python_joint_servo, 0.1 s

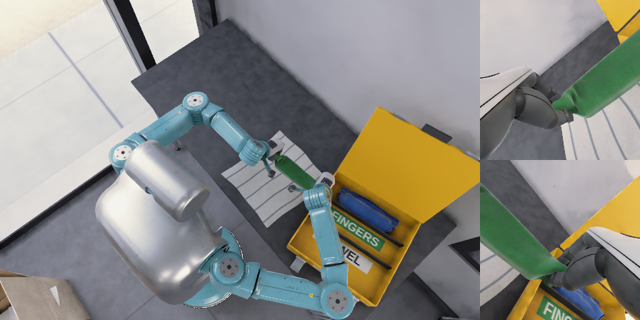R joints 85 62 -71 121 60 -74 50, 515 -246 178, 0 0 -100, 99 16 0, 0, tips 16 35 126, 21 49 125, 6 49 126. L joints 92 6 -80 102 47 -104 92, 489 -40 178, 0 0 -100, -100 -8 0, 0, tips 17 -38 125, 21 -53 126, 6 -46 125. Torso joints 264. Base. Camera 86 -346 1339, 24 31 -92, 72 -69 -4
right.servo_j([1.492, 1.084, -1.245, 2.105, 1.045, -1.290, 0.875])
right.gripper.move(0.000)
right.move_thumb(0.016, 0.035, 0.126)
right.move_index(0.021, 0.049, 0.125)
right.move_middle(0.006, 0.049, 0.126)
left.servo_j([1.601, 0.101, -1.404, 1.780, 0.814, -1.811, 1.602])
left.gripper.move(0.000)
left.move_thumb(0.017, -0.038, 0.125)
left.move_index(0.021, -0.053, 0.126)
left.move_middle(0.006, -0.046, 0.125)
torso.move(0.264)
base.move(0.000, 0.000, 0.000)

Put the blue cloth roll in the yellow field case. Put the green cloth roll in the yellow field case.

right.servo_j([1.492, 1.084, -1.245, 2.104, 1.046, -1.290, 0.874])
right.move_thumb(0.019, 0.070, 0.110)
right.move_index(0.018, 0.027, 0.114)
right.move_middle(0.005, 0.037, 0.120)
left.move_thumb(0.019, -0.071, 0.110)
left.move_index(0.019, -0.031, 0.115)
left.move_middle(0.006, -0.036, 0.119)
base.move(-0.001, -0.005, 0.002)
